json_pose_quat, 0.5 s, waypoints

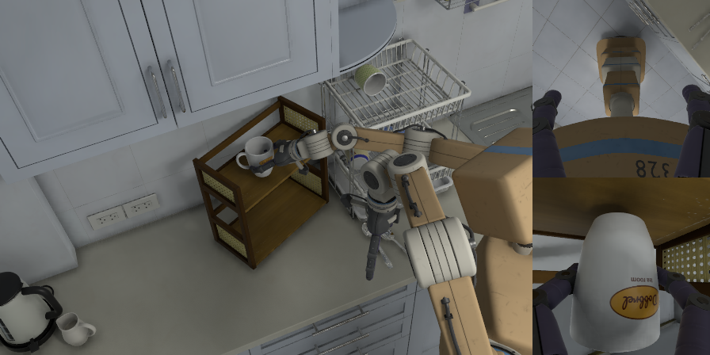R 737 -330 250, 84 -6 -53, 7 100 0, 67, tips 0 -46 146, 0 38 146. L 284 -12 415, 0 0 -100, 0 -100 0, 126, tips 0 75 146, 0 -74 147. Camera 99 741 1445, 35 -60 -72, -91 -40 -11
{"right": {"position": [0.737, -0.330, 0.250], "rotation": [0.482, 0.031, 0.876, -0.015], "gripper": 0.067, "thumb": [0.000, -0.046, 0.146], "index": [0.000, 0.038, 0.146]}, "left": {"position": [0.284, -0.012, 0.415], "rotation": [0.001, -1.000, 0.000, 0.001], "gripper": 0.126, "thumb": [0.000, 0.075, 0.146], "index": [0.000, -0.074, 0.147]}}

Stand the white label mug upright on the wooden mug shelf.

{"right": {"position": [0.739, -0.332, 0.246], "rotation": [0.482, 0.032, 0.876, -0.018], "gripper": 0.053, "thumb": [0.000, -0.021, 0.142], "index": [0.000, 0.000, 0.135]}, "left": {"position": [0.284, -0.011, 0.415]}}
